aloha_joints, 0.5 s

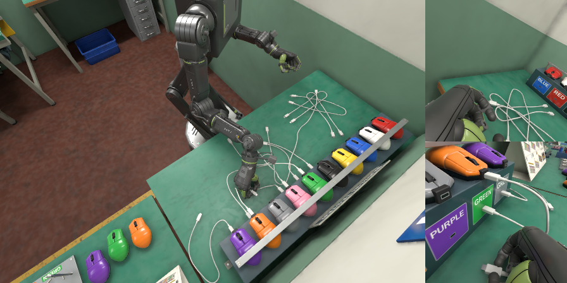R joints 5 15 22 92 -26 -75 99, 426 -548 -3, 47 -16 -87, -33 -94 0, 2, tips 19 33 107, 18 57 108, 7 44 68, -10 40 60, -21 40 55. L joints -18 16 -24 128 -15 -40 95, 401 72 96, 50 -72 -47, -82 -57 0, 10, tips 17 -29 106, 17 -65 108, 6 -43 74, -10 -40 66, -21 -39 59. Torso joints 458. Base. Camera 408 -801 855, -24 42 -87, 91 41 -5
[-0.317, 0.283, -0.416, 2.238, -0.258, -0.696, 1.657, 0.10, 0.017, -0.029, 0.106, 0.017, -0.065, 0.108, 0.006, -0.043, 0.074, -0.010, -0.040, 0.066, -0.021, -0.039, 0.059, 0.094, 0.254, 0.380, 1.612, -0.450, -1.316, 1.733, 0.02, 0.019, 0.033, 0.107, 0.018, 0.057, 0.108, 0.007, 0.044, 0.068, -0.010, 0.040, 0.060, -0.021, 0.040, 0.055, 0.458, 0.000, 0.000, 0.000]

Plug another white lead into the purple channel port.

[-0.318, 0.283, -0.415, 2.234, -0.259, -0.691, 1.658, 0.10, 0.017, -0.029, 0.106, 0.017, -0.065, 0.108, 0.006, -0.044, 0.074, -0.010, -0.040, 0.066, -0.021, -0.039, 0.059, 0.133, 0.260, 0.363, 1.616, -0.488, -1.388, 1.756, 0.00, 0.019, 0.046, 0.100, 0.021, 0.045, 0.101, 0.007, 0.044, 0.063, -0.010, 0.042, 0.056, -0.021, 0.040, 0.052, 0.460, 0.000, 0.000, 0.000]
